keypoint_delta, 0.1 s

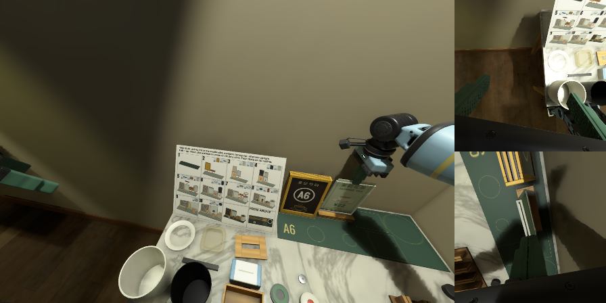R 446 423 378, 2 100 -1, 18 0 98, 0. L -388 238 223, 19 91 37, 89 0 -45, 110. Base. Camera 631, 0 62 79, 100 0 0

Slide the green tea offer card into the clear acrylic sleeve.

R500500500498500486503500514 L500500500 B500500500
